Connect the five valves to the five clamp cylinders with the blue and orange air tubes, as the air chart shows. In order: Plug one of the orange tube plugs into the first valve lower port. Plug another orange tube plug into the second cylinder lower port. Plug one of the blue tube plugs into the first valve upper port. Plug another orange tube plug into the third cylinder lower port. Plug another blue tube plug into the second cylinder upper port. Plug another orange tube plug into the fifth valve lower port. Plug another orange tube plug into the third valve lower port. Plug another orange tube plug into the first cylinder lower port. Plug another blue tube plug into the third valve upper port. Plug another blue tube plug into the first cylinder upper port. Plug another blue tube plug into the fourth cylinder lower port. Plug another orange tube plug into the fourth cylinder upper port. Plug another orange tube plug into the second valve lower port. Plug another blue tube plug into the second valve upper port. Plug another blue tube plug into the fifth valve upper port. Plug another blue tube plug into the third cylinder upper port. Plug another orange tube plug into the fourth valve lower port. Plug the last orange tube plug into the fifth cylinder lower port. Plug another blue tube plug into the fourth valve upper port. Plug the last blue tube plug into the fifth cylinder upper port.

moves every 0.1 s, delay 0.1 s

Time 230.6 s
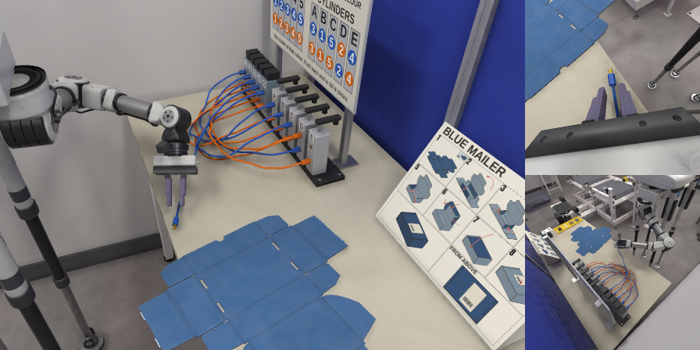C540 R445706461502571429400500497022e362666542

R501509482500501500500
R501511485
R501512490
R500510494
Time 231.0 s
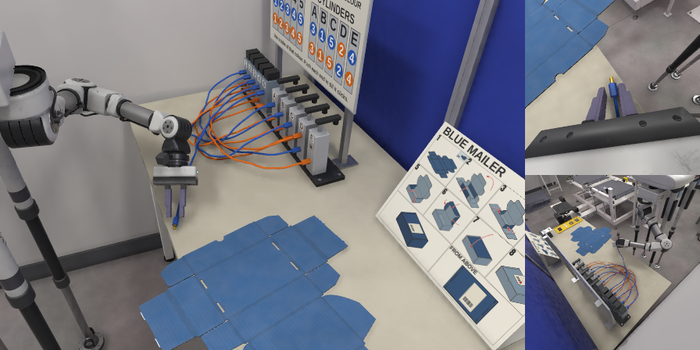C540 R445710453501570429400500499022e366668541

R500506498
hold
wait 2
R500500500500500501478
hold
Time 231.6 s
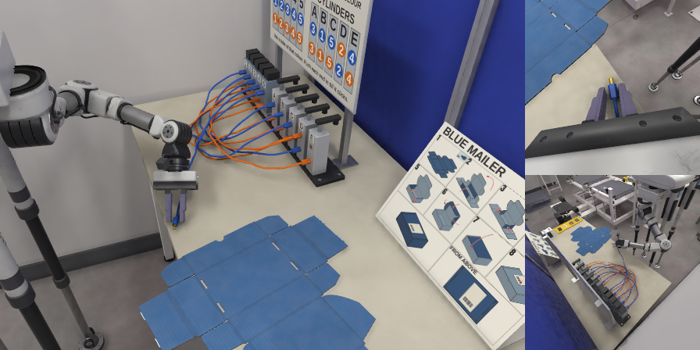C540 R445712453501570429400501498022e366669541

hold
hold
hold
hold
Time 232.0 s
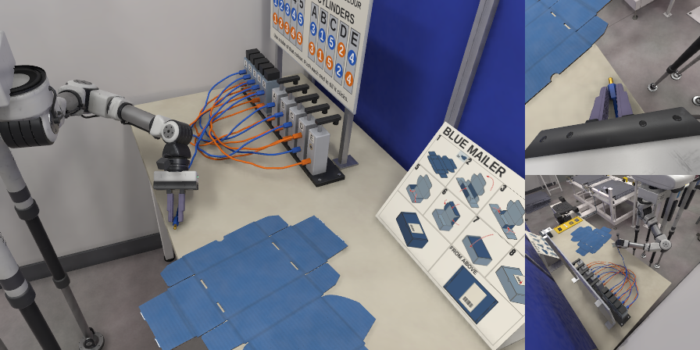C540 R445712453501570429400500498014e367669541

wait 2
R500488500500497500500
R501475500500494500500
R502461500501491499500
R504452500500488499500e492483504
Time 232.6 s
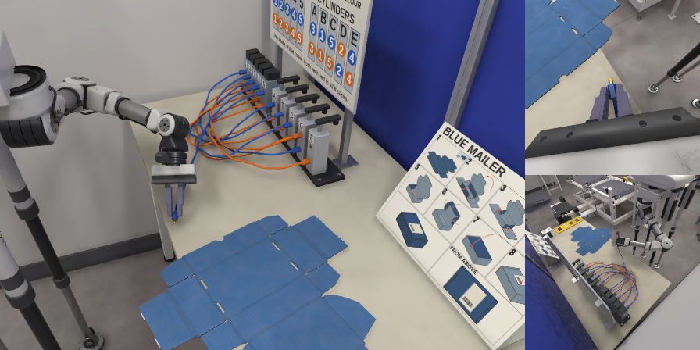C540 R445705453505571430400500492014e366667542

R508451502500486500500
R515456506499484500500
R524470511499482500500
R532484516499481500500
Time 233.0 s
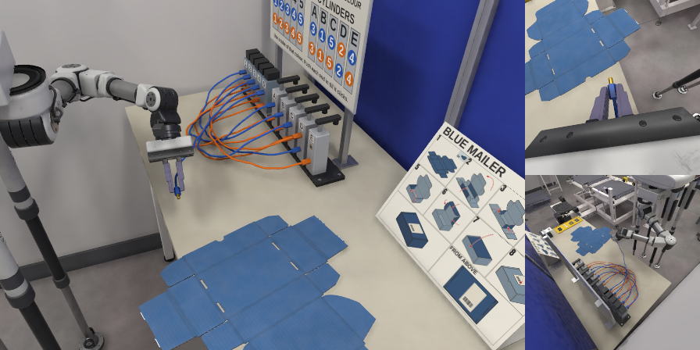C540 R450685455521571433404500471014e364658544

R537493519500480500500
R539497520500480499500
R538498520500481499500
R538498521501481500500e514493502
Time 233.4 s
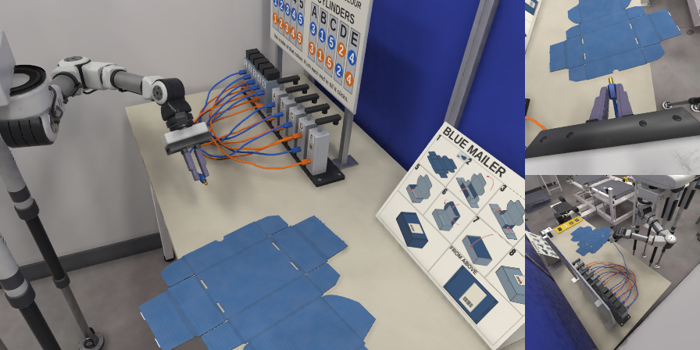C540 R466682463539570441417499445014e367653545

R538498522501480500500e514493502
R539498521500480499500e517491501
R538498522500480499500
R538498522501480499500
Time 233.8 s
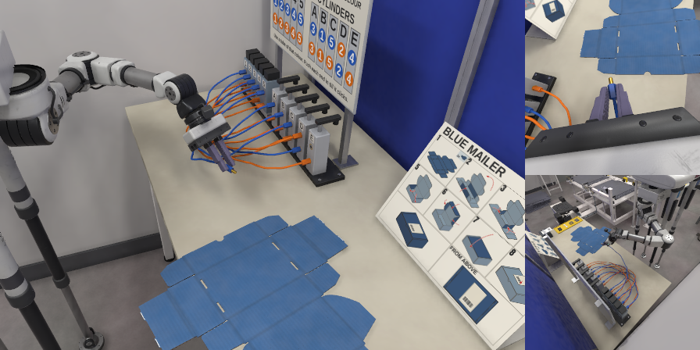C540 R482681471554571454436499423014e373649546

R537498522501480499500
R537498522501480500500
R537498523500480500500
R537498523500480499500
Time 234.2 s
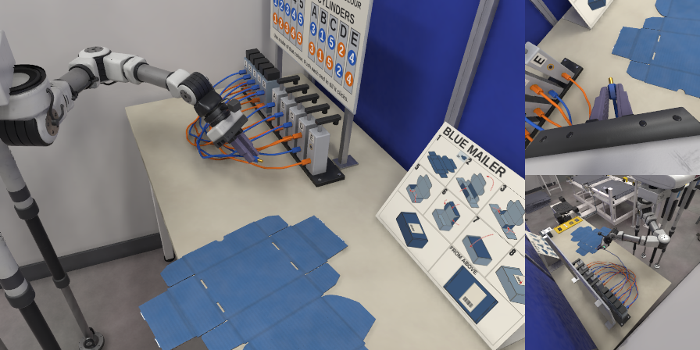C540 R498681481565571472461500408014e383645546

R536498523501481499500
R536498522501481500500
R534500521500480500500
R531502519501480500500
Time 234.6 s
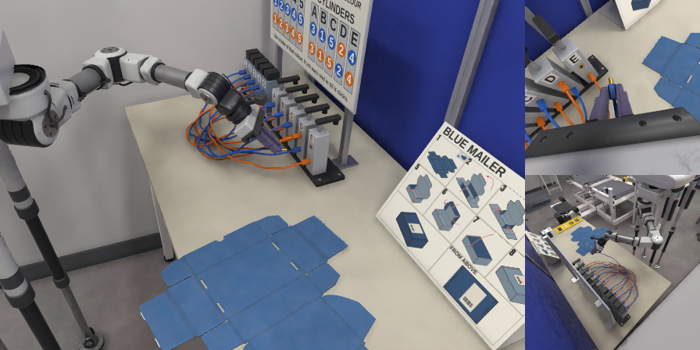C540 R514680490570571491488499401014e395645544

R525506517501480500500
R519509514501480499500
R514514511500481499500
R511515509500481500500
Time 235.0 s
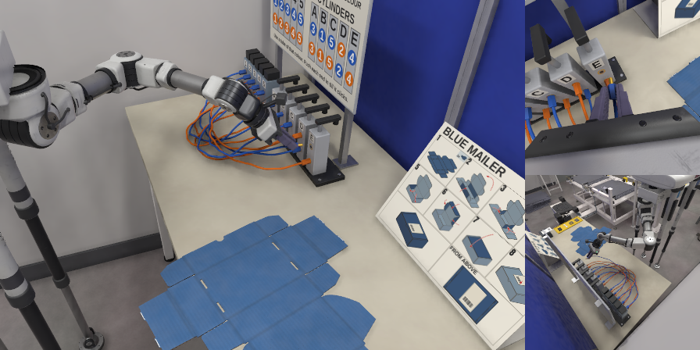C540 R524683497570571512517500402014e406646539

R508513507501484500500
R506510504501489500500
R503506502500494500500
hold
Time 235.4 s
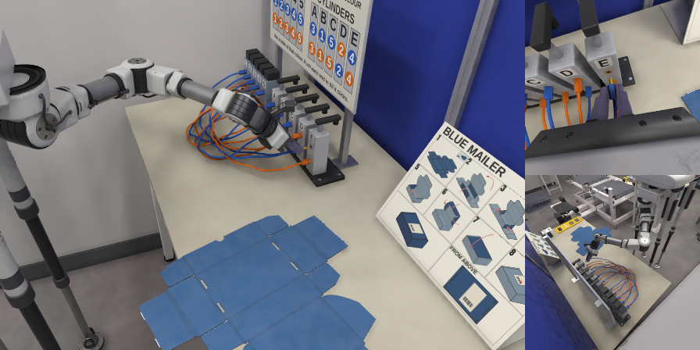C540 R528688499566571526537500407014e414649535

hold
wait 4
R504500503
R508500505
R509499504
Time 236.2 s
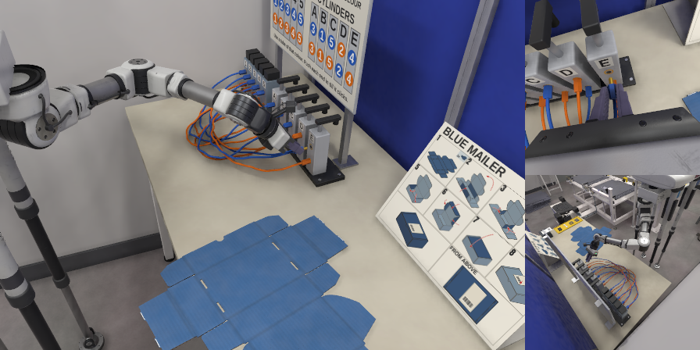C540 R528688500566571527538500407014e415650535

R508499503
R507500503
R508500504
R509499504
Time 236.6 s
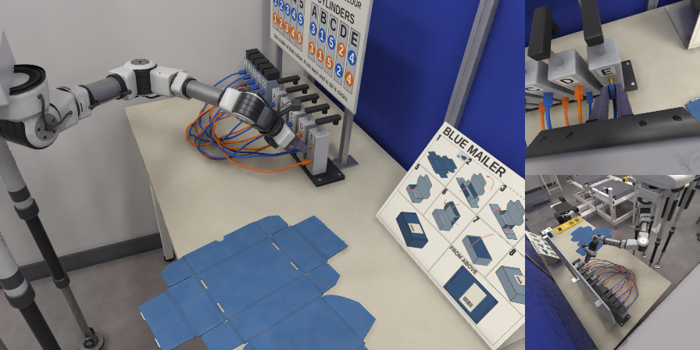C540 R531689501565571526538500407014e417649534

R509499504
R509499504501500499500
R508499504
R506499503
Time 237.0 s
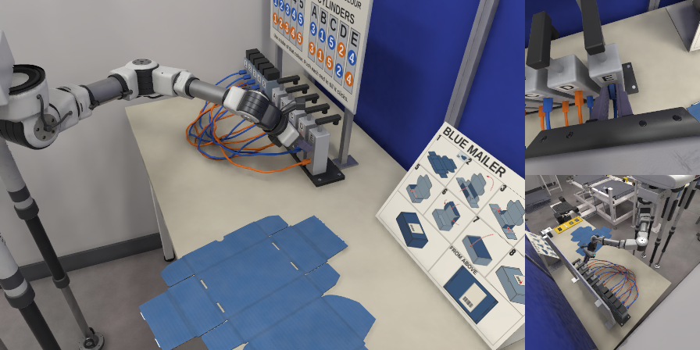C540 R534689502564572526538500407014e418649533

hold
R502499501
R499499500
hold
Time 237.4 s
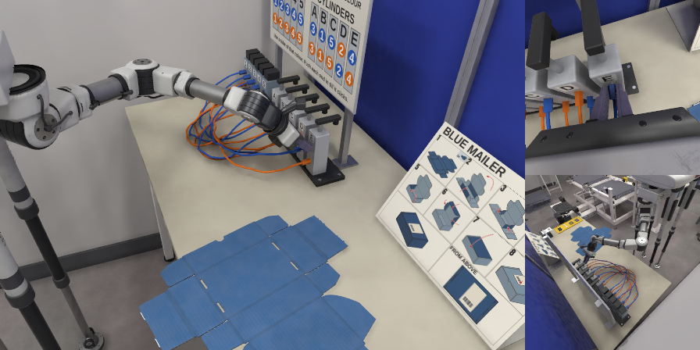C540 R534689502565572527538500407014e418649533

R499499499
hold
hold
R499499500500500500515
R499499500500500500508
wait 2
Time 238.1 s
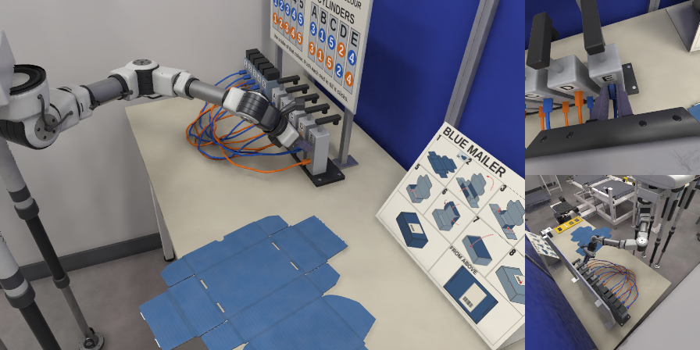C540 R534689502565571527538500407014e418649533

hold
hold
hold
hold
R494492497500500500513
